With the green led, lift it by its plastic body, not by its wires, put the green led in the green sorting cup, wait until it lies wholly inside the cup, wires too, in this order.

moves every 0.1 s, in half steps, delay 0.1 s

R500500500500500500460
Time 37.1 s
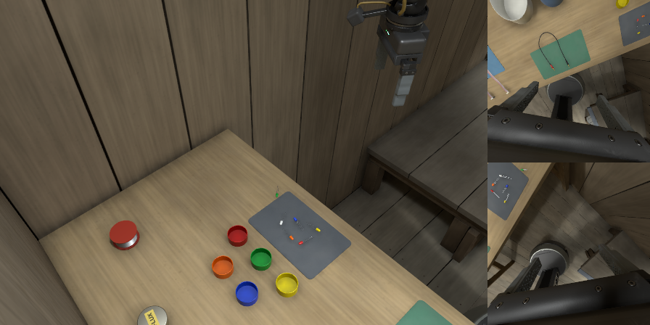C547 R571625419500600500493500600110e622543451 L589610308500600500493500600110e637512267

R509504513495494510460
R521512532489488524460
R529518555485480540460e606552617
R529518568483476553460e637576627
R524518568484474560460e650620629
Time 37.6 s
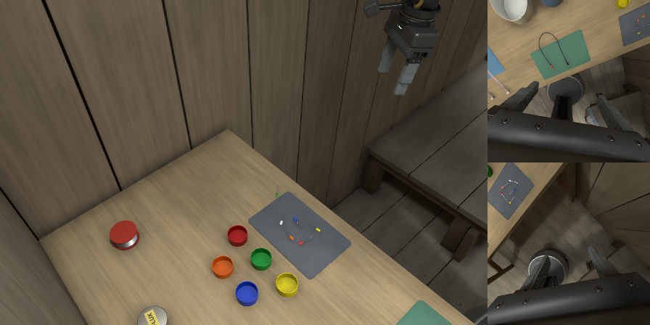C547 R574628427481598492482504598066e633548464 L589610308500600500493500600110e637512267

R508514560490478560460
R493510555497482559472
R483506556501486558500
R465504556508486568500
R443502560518488576500
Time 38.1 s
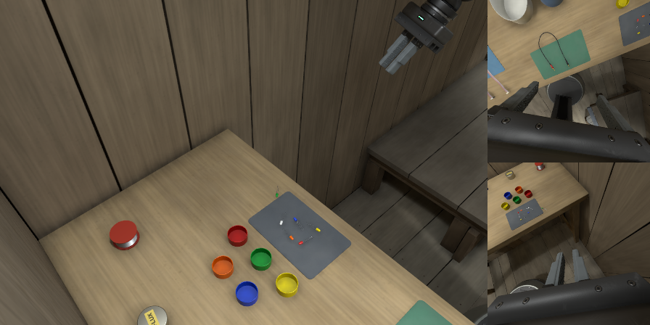C547 R574630442436574480464494593016e665588487 L589610308500600500493500600110e637512267

R419498557529494574500
R400496548539500567500e507648451
R385496529549506550500e464602454
R378502511555510537500e430578453
R376504494560512518500e397548453
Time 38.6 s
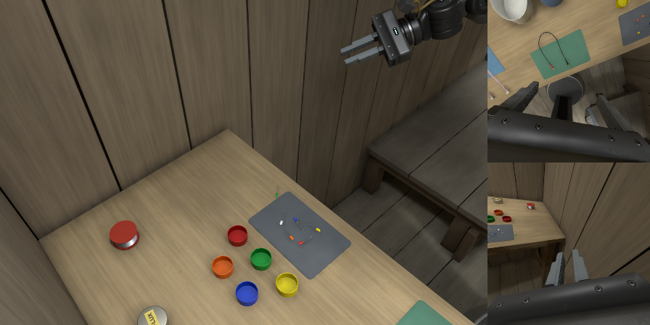C547 R551630452406535494475448582016e670633479 L589609308500600500493500600110e637512267

R379514480564514502500e375542440
R384518465566514486500e355528427
R389528447567514469500e341510412
R401534433563512453500e330488393
R414540424558510439500e327476366
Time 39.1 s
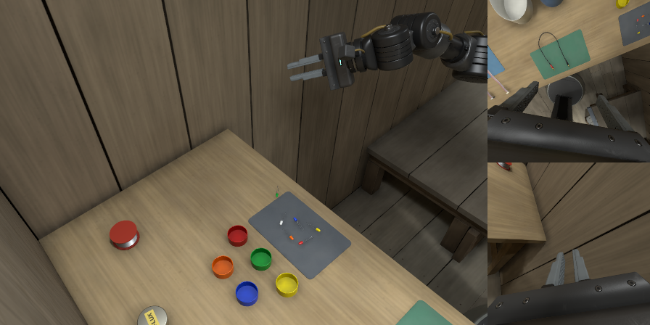C547 R519636442413542525470414541016e628641457 L589609308500600500493500600110e637512267

R433546415549506429500e333474325
R451552404539502421500e352460305
R471560394522496418500e382448307 L501500499
R488562392507494418500e410424339
R507568388487490420500e433412369
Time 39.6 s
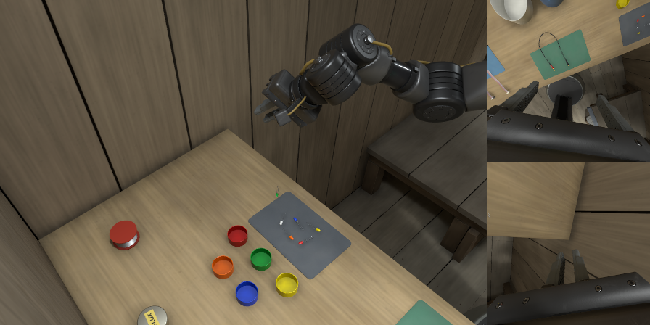C547 R507647420448575541425437519016e599633422 L589610308500600500493500600110e637512267

R522568388471490426500
R531564391459490437500
R531550407456494451500
R527536429459496467500
R522524450468498480500
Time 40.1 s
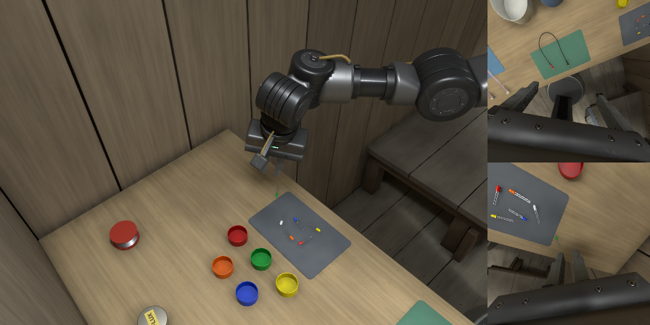C547 R512661394494599512402491520016e586611399 L589610308500600500493500600110e637512267

R513514472481498491500
R505506490492500497500
hold
hold
hold
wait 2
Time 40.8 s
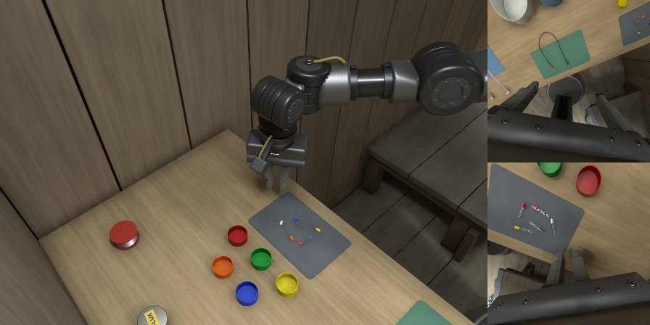C547 R514664389500600500402500520016e586607399 L589610308500600500493500600110e637512267

R500500503
hold
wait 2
R501520499497494500500
R503540497493490501500
R503550497494490500500
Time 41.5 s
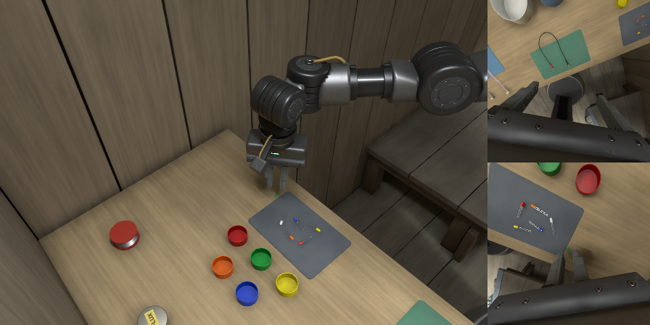C547 R514665389500600500402500519016e586608399 L589609308500600500493500600110e637512267

R500540500496494501500
R501528499
R501518499
R499508499500500500500
hold
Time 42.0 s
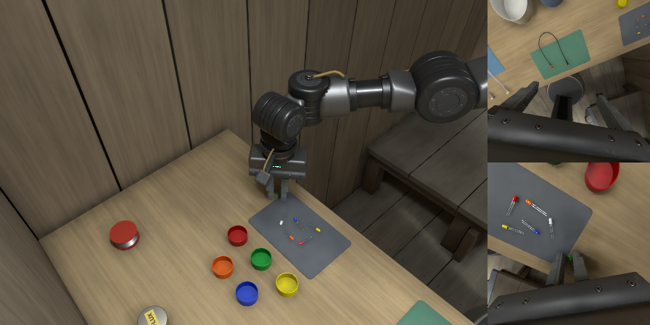C547 R515674389499600496401500514016e587613400 L589610308500600500493500600110e637512267

hold
R500504500500500500490
hold
hold
hold
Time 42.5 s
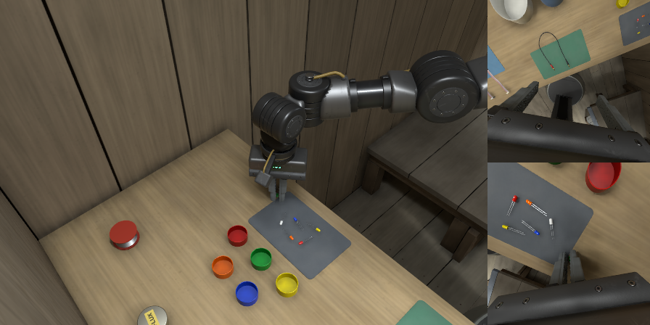C547 R515674388500600496401500514005e587612400 L589609308500600500493500600110e637512267

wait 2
R496490496
R495478488496502501500
R490464468488508505500
R488458451481512509500
R481458425474514510500
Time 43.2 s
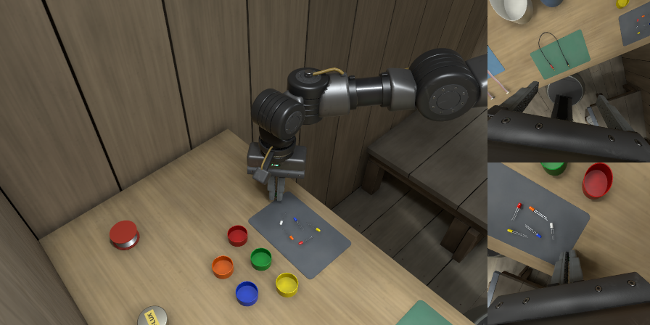C547 R513669384497600491402499518005e586610399 L589610308500600500493500600110e637512267

R478464407471516510500
R474472394468516510500
R473480390471516510500
R474488394470516508500
R476494403467516508500
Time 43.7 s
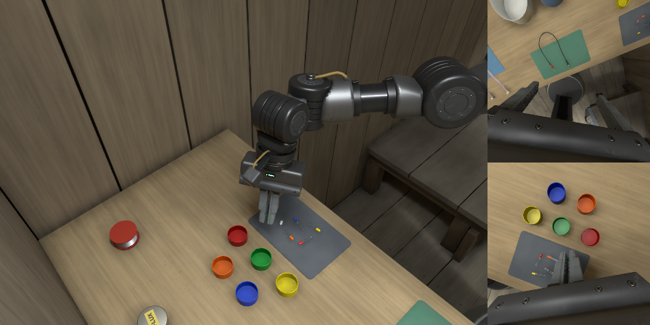C547 R508662363487595471405496530005e586610392 L589610308500600500493500600110e637512267

R481500428470514508500
R487506453476512506500
R493506477480510505500
R496506490486506502500
R499504499491504502500
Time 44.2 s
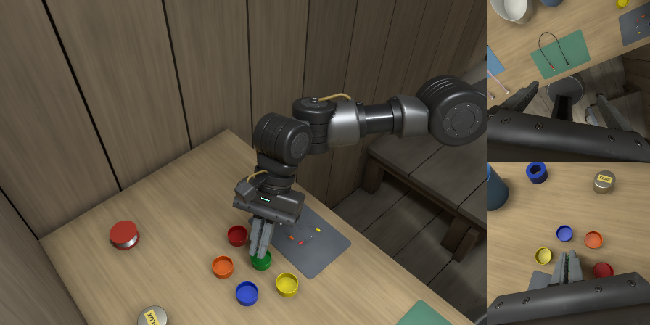C547 R503662346478585452409499541005e588615387 L589609308500600500493500600110e637512267

hold
hold
hold
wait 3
R500498497
hold
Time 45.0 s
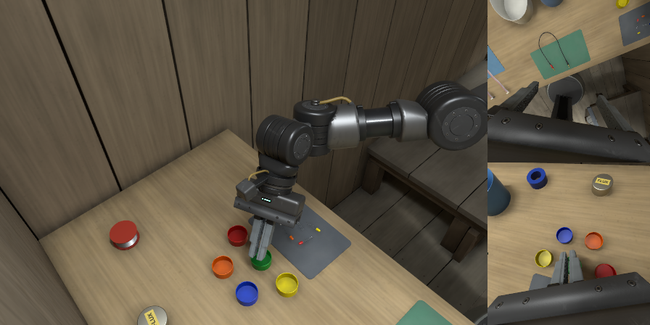C547 R503663346476583449410500543005e588618387 L589610308500600500493500600110e637512267

hold
hold
R501514504
R502526509501498499500
R502530509
R501522507500500500500
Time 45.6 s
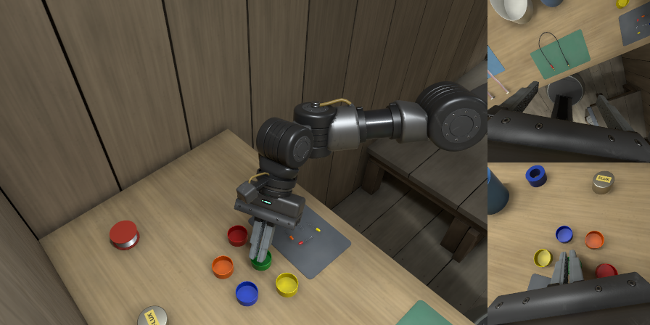C547 R503665347476583449409500543005e588618387 L589609308500600500493500600110e637512267

R501516504
R500510503500500500506
hold
R501502501
hold
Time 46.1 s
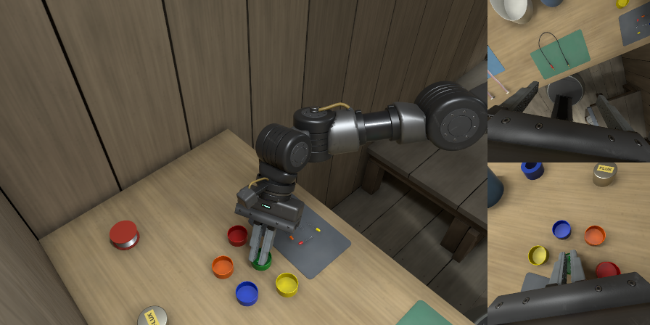C547 R503669348477583449409501542011e588619388 L589609308500600500493500600110e637512267

hold
R500500500
hold
hold
R503484506
R505464509500500500529
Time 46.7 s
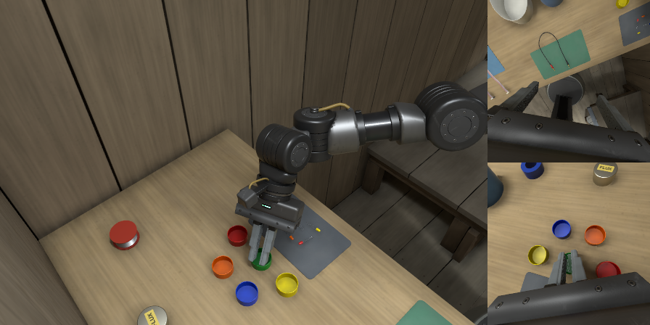C547 R503669348477583449409501542011e588619388 L589610308500600500493500600110e637512267

R508440517
R510424520500500500540
R512418525500500500532
R512424522e493474501
R509440519
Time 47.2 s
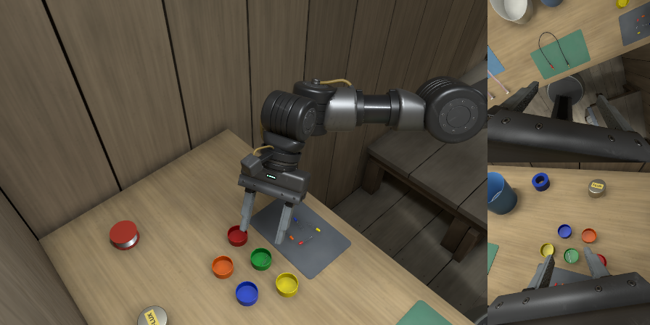C547 R506653352476583450410500543060e588616389 L589609308500600500493500600110e637512267

R505456512
R504474507
hold
hold
hold
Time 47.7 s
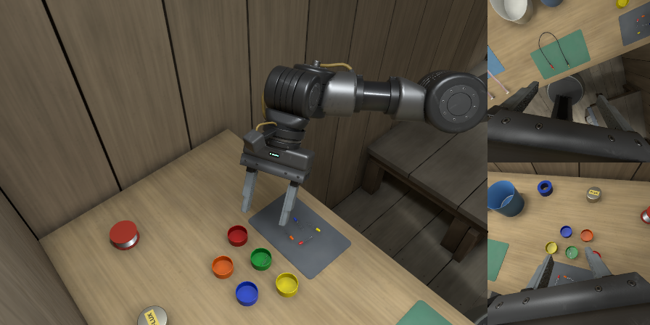C547 R507645355477583449409500542060e587612390 L589609308500600500493500600110e637513267

hold
hold
hold
hold
hold
